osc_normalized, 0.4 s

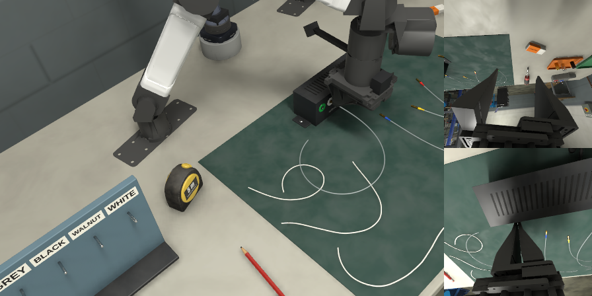R 364 -87 48, -7 3 -100, 20 98 1, 3. L 322 297 111, 54 -2 -84, 34 92 20, 75. Camera 672 -683 641, -51 47 -72, 77 62 -15

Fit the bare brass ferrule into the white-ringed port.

[-0.029, 0.005, 0.000, 0.022, -0.016, 0.002, 1.00, 0.000, 0.000, 0.000, 0.000, 0.000, 0.000, -1.00]
